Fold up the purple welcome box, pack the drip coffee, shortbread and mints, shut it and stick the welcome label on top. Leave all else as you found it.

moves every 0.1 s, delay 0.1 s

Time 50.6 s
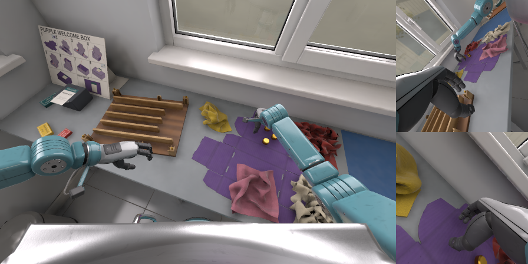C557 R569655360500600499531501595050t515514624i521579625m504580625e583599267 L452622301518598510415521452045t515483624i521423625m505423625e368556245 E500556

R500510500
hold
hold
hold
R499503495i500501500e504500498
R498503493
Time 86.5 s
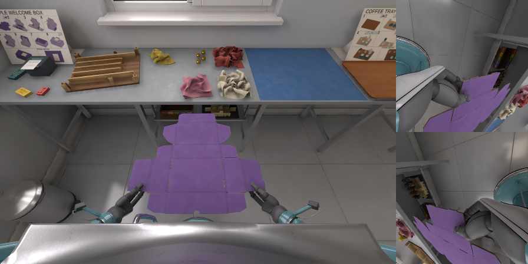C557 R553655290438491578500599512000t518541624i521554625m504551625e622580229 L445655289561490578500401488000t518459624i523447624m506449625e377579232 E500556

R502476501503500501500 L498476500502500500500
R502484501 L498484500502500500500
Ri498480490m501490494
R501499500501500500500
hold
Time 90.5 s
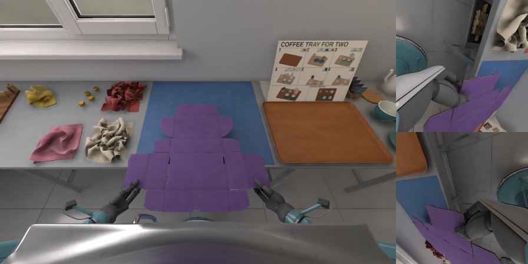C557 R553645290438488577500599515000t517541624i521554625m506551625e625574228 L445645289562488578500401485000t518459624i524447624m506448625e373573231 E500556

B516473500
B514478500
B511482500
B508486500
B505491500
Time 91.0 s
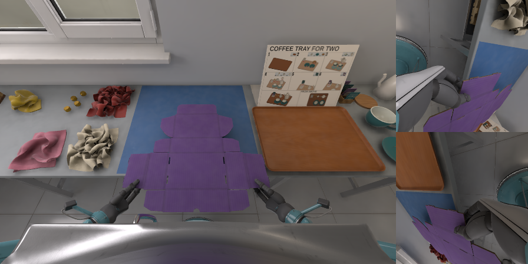C557 R553645290438488577500599515000t517541624i521554625m506551625e626574228 L445645289562488578500401485000t518459624i524447624m506448625e374573232 E500556

B503496500
hold
hold
hold
hold
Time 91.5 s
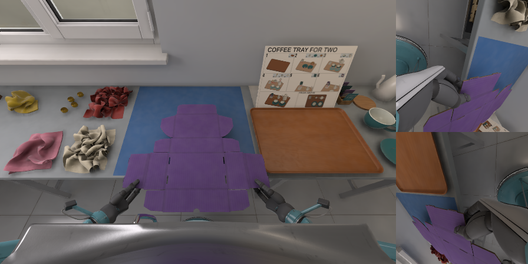C557 R554645290438488577500599515000t517541624i521554625m506551625e626574228 L445645289562488578500401485000t518459624i524447624m506448625e374573232 E500556

hold
hold
R497507502499500500500 L497507502499500500500
R494515504 L494515505
R492521506498500500500 L492521507498500500500
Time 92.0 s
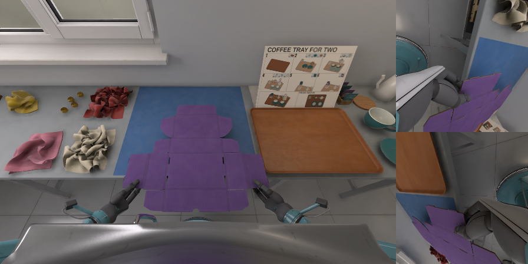C557 R552648291438489577500599515000t517541624i521554625m506551625e624577229 L444648290562489578500401486000t518459624i524447624m506448625e374575232 E500556

R492523506496501500500 L492524507496500500500
R495522503495501500500 L494522504495500500500t504466482i495519491
R498518502495500500500 L497518502495500500500
R500516500494500500500 L499516500494500500500
R500513500493500500500 L500514500493500500500
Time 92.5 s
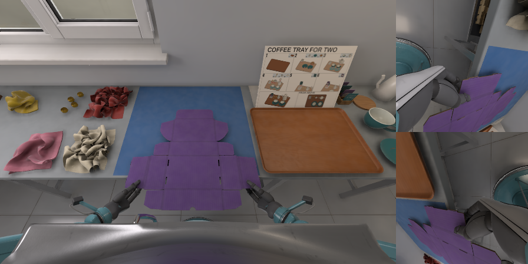C557 R550658292438494578500600507000t517541624i521554625m506552625e620583230 L442658292562494578500400493000t518459624i522447625m506448625e377578234 E500556

R500508500495500500500 L500508499495500500500
hold
Rt499531483i498482491m499487493
hold
Rt499525488i498487494m501490495 Lt503474488i498514494m499510495
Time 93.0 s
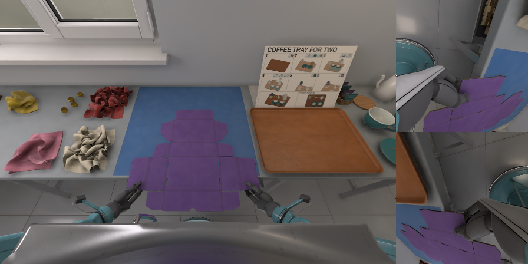C557 R550661292438499578500600502000t515541624i524552625m501552625e619584230 L442661292562499579500400498000t517459624i522447625m506447625e377579234 E500556

Rt500509497i498495498m504497499 Lt501491497i499505498m499503498
Rt501500500i498501500m503501500 Lt500501500i500499500m500499500
Rt501499500i500502500m501501500 Lt500501500i500499500
R500500500t500499500i499502500m501502500 Lt500501500i500498500m501498500
Rt500498500i500502500m501502500 Lt500501500i500498500m501498500
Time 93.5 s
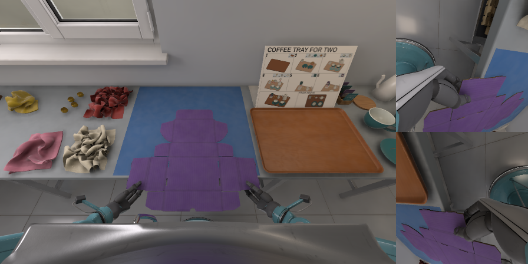C557 R550661292438499578500600502001t516538624i521555625m505554625e619584230 L442661292562499579500400499001t517462625i522445625m506446626e377579234 E500556

Rt500495500i500505500m500507500 Lt500505500i500494500m501493500
Rt499491500i500508500m499510500 Lt499510499i500491500m499491500
Rt499493500m499508500 Lt498508500m498492500
hold
Ri500502500
Rt500499500 Lm499500500
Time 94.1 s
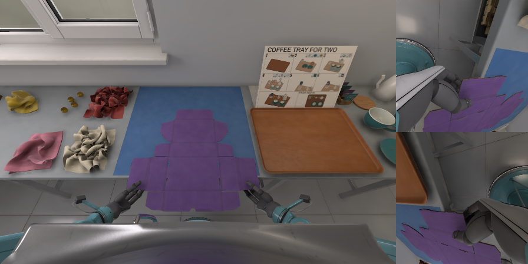C557 R550661292438499578500600502019t515530624i521563625m505564625e619584230 L442661292562499579500400499020t515471625i522436625m505436625e377579234 E500556

R500500498 L500500498
R499500487499502500500 L501500488499498500500
R497500475499504500500 L502500476499497500500
R495500464499504500500 L503500465499496500500
R494500458499505500500 L504500458499495500500
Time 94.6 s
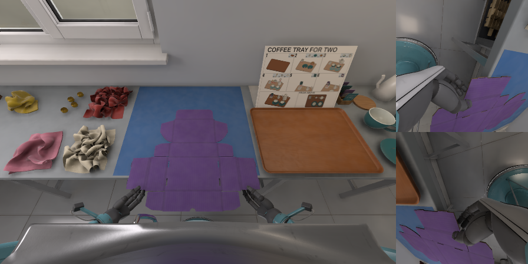C557 R549661283441500581500600500020t515529624i521564625m505564625e619583226 L442661283559500581500400500020t515471625i522436625m504436625e377579230 E500556

R492500453500505500500 L507501453500495500500
R490500451500505500500 L510500451500495500500
R489499456497508501500 L511499455498492499500
R489498465494513503500 L511498464494487497500
R491497480488517507500 L509497480487483493500
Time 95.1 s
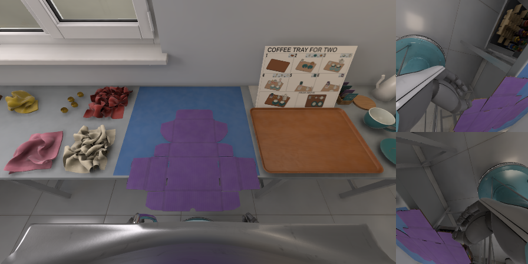C557 R545661260454503589498600496020t515529624i521564625m505564625e615585214 L446661260546503589498400504020t515471625i522436625m504436625e380581219 E500556

R494496492482520511500e498500496 L506496493482480489500e500499498
R496495499478521512500 L504495499479479488500
R497494501478520512500 L504494501478480488500
R496494500479520513500 L504494501479480487500
R495495501479521514500 L504494501480479486500
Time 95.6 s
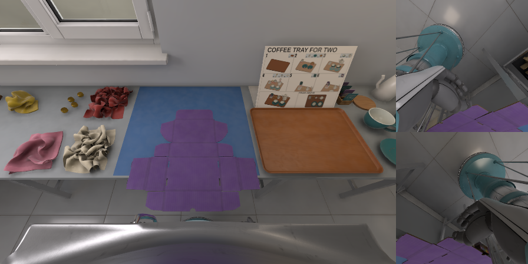C557 R544660258482528594473591468020t515529624i521564625m505564625e615585213 L448660258518528594473409532020t515471625i522436625m504436625e379580219 E500556

R494495502480522513500 L506495501480478486500
R492494502480522513500 L508495502480478487500
R490494503480522513500 L510495503479478487500
R489495503479522513500 L511495503479479487500
R489496503478521512500 L511495504478479488500
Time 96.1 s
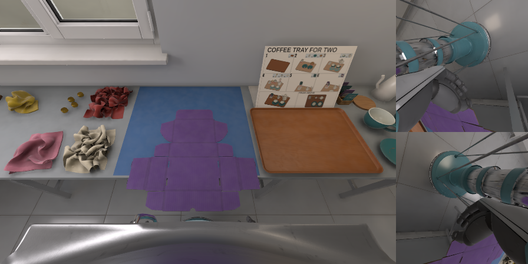C557 R540658259508561579437565457020t515529624i521564625m505564625e614587216 L451658259493561579437436544020t515471625i522436625m504436625e378580223 E500556

R489496504478520512500 L511496504477480488500
R490497505477520513500 L511497504477480488500
R491499505477520513500 L509499505478480488500
R491501506478520512500 L508500506478479487500
R492502506479521512500 L507502506478479487500
